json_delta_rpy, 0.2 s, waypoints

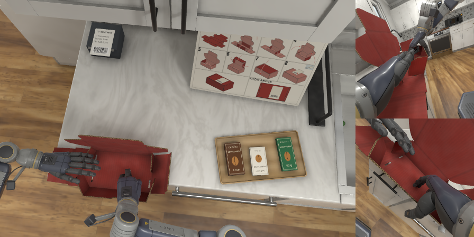R 432 -22 931, -1 0 -100, 98 22 -1, 79, tips 15 1 124, 24 91 125, 7 99 124, -10 41 66, -21 39 59. L 455 157 936, -27 -52 -81, -19 85 -49, 29, tips 55 -104 74, 27 -144 97, 4 -153 102, -18 -145 97, -40 -123 85. Base. Camera 381 -195 1990, 30 3 -95, 11 -99 1

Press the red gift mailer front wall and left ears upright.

{"right": {"position": {"x": 0.3, "y": 0.3, "z": -4.3}, "rotation": {"roll": -0.8, "pitch": 3.0, "yaw": 0.2}, "grip": 0.76, "thumb": {"thumb_x": 0.0, "thumb_y": 5.3, "thumb_z": 1.0}, "index": {"index_x": -0.1, "index_y": -3.0, "index_z": 0.0}, "middle": {"middle_x": -0.6, "middle_y": -4.9, "middle_z": 1.0}, "ring": {"ring_x": 0.0, "ring_y": 0.0, "ring_z": -1.5}, "little": {"little_x": 0.6, "little_y": 0.1, "little_z": -0.7}}, "left": {"position": {"x": -0.8, "y": -0.1, "z": -4.2}, "rotation": {"roll": 0.8, "pitch": 1.6, "yaw": 0.1}, "grip": 0.30, "thumb": {"thumb_x": 0.2, "thumb_y": 0.1, "thumb_z": 0.0}, "index": {"index_x": -0.1, "index_y": -0.7, "index_z": -0.6}, "middle": {"middle_x": 0.0, "middle_y": 0.4, "middle_z": 0.4}, "ring": {"ring_x": -0.3, "ring_y": -0.2, "ring_z": 0.7}, "little": {"little_x": -2.0, "little_y": 3.9, "little_z": 4.0}}, "base": {"forward": -0.1, "left": 0.0, "turn_left": 0.0}}
